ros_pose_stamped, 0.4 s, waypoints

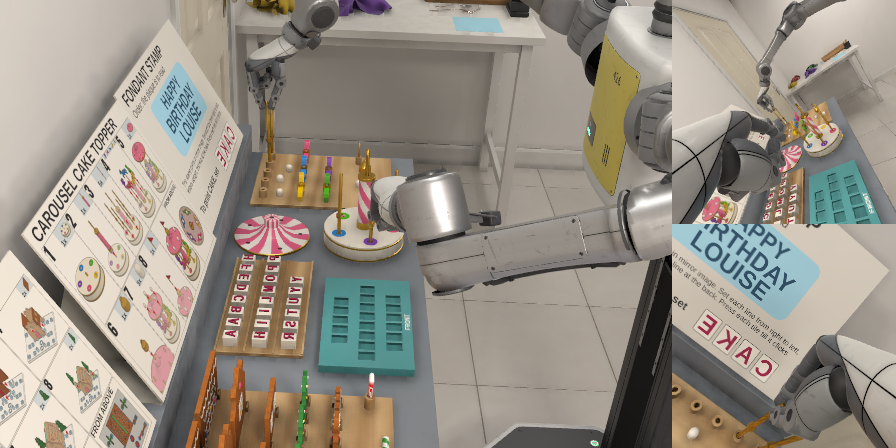R 746 -350 1066, -1 0 -100, 100 5 -1, 0, tips 17 40 134, 18 58 136, 7 48 70, -11 45 62. L 489 299 1138, 9 -33 -94, -25 91 -34, 0, tips 27 -85 102, 31 -119 131, 5 -44 70, -10 -41 63. Base. Camera 560 1314 1768, 1 -86 -51, -100 -3 3
right_pose: {position: {x: 0.7460, y: -0.3501, z: 1.0659}, orientation: {x: -0.689, y: -0.724, z: 0.002, w: 0.002}}
right_gripper: {position: 0.0000}
right_thumb: {thumb_x: 0.0168, thumb_y: 0.0401, thumb_z: 0.1344}
right_index: {index_x: 0.0176, index_y: 0.0581, index_z: 0.1357}
right_middle: {middle_x: 0.0070, middle_y: 0.0477, middle_z: 0.0705}
right_ring: {ring_x: -0.0107, ring_y: 0.0446, ring_z: 0.0624}
left_pose: {position: {x: 0.4895, y: 0.2992, z: 1.1376}, orientation: {x: -0.131, y: 0.976, z: -0.172, w: 0.023}}
left_gripper: {position: 0.0000}
left_thumb: {thumb_x: 0.0272, thumb_y: -0.0852, thumb_z: 0.1022}
left_index: {index_x: 0.0311, index_y: -0.1188, index_z: 0.1311}
left_middle: {middle_x: 0.0053, middle_y: -0.0436, middle_z: 0.0703}
left_ring: {ring_x: -0.0105, ring_y: -0.0410, ring_z: 0.0633}
base: {forward: 0.0000, left: 0.0000, turn_left: 0.000}

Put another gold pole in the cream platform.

right_pose: {position: {x: 0.7303, y: -0.3334, z: 1.1240}, orientation: {x: -0.689, y: -0.724, z: -0.002, w: 0.000}}
right_gripper: {position: 0.0001}
right_thumb: {thumb_x: 0.0178, thumb_y: 0.0521, thumb_z: 0.1303}
right_index: {index_x: 0.0195, index_y: 0.0467, index_z: 0.1317}
right_middle: {middle_x: 0.0070, middle_y: 0.0487, middle_z: 0.0675}
right_ring: {ring_x: -0.0107, ring_y: 0.0470, ring_z: 0.0602}
left_pose: {position: {x: 0.4891, y: 0.2991, z: 1.1377}, orientation: {x: -0.131, y: 0.976, z: -0.175, w: 0.025}}
left_thumb: {thumb_x: 0.0273, thumb_y: -0.0850, thumb_z: 0.1025}
left_index: {index_x: 0.0312, index_y: -0.1178, index_z: 0.1312}
left_middle: {middle_x: 0.0055, middle_y: -0.0426, middle_z: 0.0696}
left_ring: {ring_x: -0.0106, ring_y: -0.0401, ring_z: 0.0634}
base: {forward: -0.0006, left: 0.0003, turn_left: 0.001}
